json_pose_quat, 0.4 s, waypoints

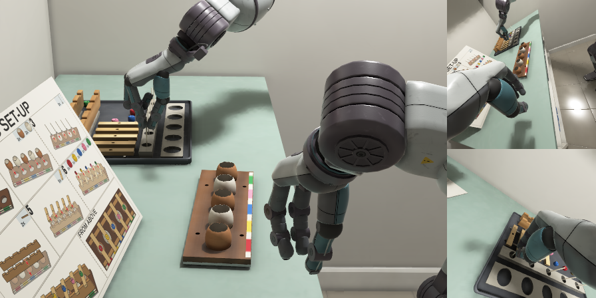R 740 -339 82, 7 -2 -100, 96 -26 7, 0, tips 21 45 153, 25 64 155, 9 55 92. L 638 349 141, 0 0 -100, -15 99 0, 20, tips 21 -38 153, 30 -78 155, 6 -78 154. Base. Camera 923 974 559, -25 -89 -38, -96 26 2
{"right": {"position": [0.740, -0.339, 0.082], "rotation": [0.028, 0.793, 0.608, 0.024], "gripper": 0.000, "thumb": [0.021, 0.045, 0.153], "index": [0.025, 0.064, 0.155], "middle": [0.009, 0.055, 0.092]}, "left": {"position": [0.638, 0.349, 0.141], "rotation": [0.002, 0.077, -0.997, 0.002], "gripper": 0.020, "thumb": [0.021, -0.038, 0.153], "index": [0.030, -0.078, 0.155], "middle": [0.006, -0.078, 0.154]}, "base": [0.000, 0.000, 0.000]}

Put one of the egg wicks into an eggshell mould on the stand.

{"right": {"position": [0.740, -0.339, 0.088], "thumb": [0.022, 0.048, 0.152], "index": [0.025, 0.065, 0.155], "middle": [0.009, 0.054, 0.091]}}
